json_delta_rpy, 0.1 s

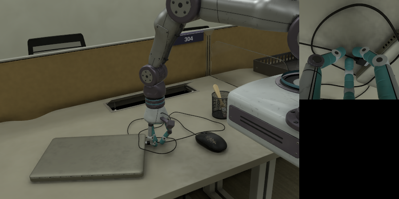R 419 203 15, 0 0 -100, 45 89 0, 13, tips 0 -13 123, 11 7 124, -11 7 124. Camera -323 547 500, 85 -37 -38, -43 -90 -6

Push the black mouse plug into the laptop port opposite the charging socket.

{"arm": {"position": {"x": 0.5, "y": 0.9, "z": -0.4}, "grip": 0.02, "thumb": {"thumb_x": 0.0, "thumb_y": 3.4, "thumb_z": -2.0}, "index": {"index_x": -4.5, "index_y": -2.6, "index_z": -2.9}, "middle": {"middle_x": 4.2, "middle_y": -2.5, "middle_z": -2.8}}}
